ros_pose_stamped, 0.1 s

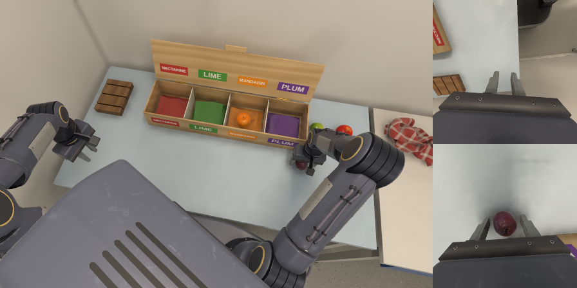R 474 -318 25, 0 0 -100, 0 100 0, 67. L 281 401 242, 0 -1 -100, -98 20 0, 26. Base. Camera 37 -58 1003, 42 8 -90, 19 -98 0
right_pose: {position: {x: 0.4739, y: -0.3181, z: 0.0246}, orientation: {x: 0.001, y: 1.000, z: 0.001, w: 0.000}}
right_gripper: {position: 0.0672}
left_pose: {position: {x: 0.2814, y: 0.4011, z: 0.2423}, orientation: {x: 0.631, y: -0.776, z: 0.003, w: 0.002}}
left_gripper: {position: 0.0259}
base: {forward: 0.0000, left: 0.0000, turn_left: 0.000}

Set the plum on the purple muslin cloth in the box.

right_pose: {position: {x: 0.4748, y: -0.3181, z: 0.0249}, orientation: {x: 0.001, y: 1.000, z: 0.001, w: 0.000}}
right_gripper: {position: 0.0641}
left_pose: {position: {x: 0.2814, y: 0.4012, z: 0.2423}, orientation: {x: 0.631, y: -0.776, z: 0.003, w: 0.002}}
base: {forward: 0.0000, left: 0.0001, turn_left: 0.000}
